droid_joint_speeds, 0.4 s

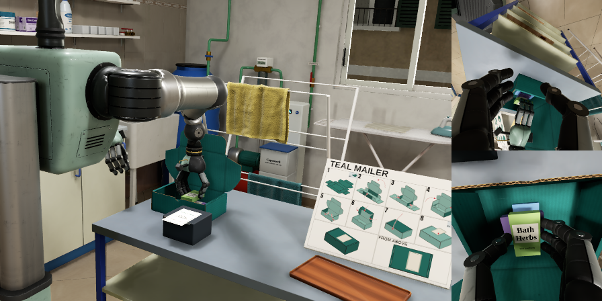R joints 88 3 -114 56 -69 12 56, 630 -52 74, 0 0 -100, 2 100 0, 47, tips 0 -34 145, 23 31 146, 0 31 147, -23 31 147. L joints 90 54 -103 102 -57 9 -20, 544 202 146, 8 -39 -92, 94 34 -7, 45, tips 0 32 145, 23 -31 146, 0 -30 146, -23 -30 147. Torso joints 836. Base. Camera -708 -869 639, 86 44 -25, 47 -88 5

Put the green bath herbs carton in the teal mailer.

[0.16, 0.06, 0.10, 0.13, -0.16, 0.04, 0.03, 0.50, 0.000, -0.020, 0.000, 0.000, 0.020, 0.000, 0.000, 0.018, 0.000, 0.000, 0.018, 0.000, 0.00, 0.00, 0.00, -0.01, 0.00, 0.00, 0.00, 0.64, 0.000, 0.000, 0.000, 0.000, 0.000, 0.000, 0.000, 0.000, 0.000, 0.000, 0.000, 0.000, 0.000, 0.000, 0.000, 0.000]
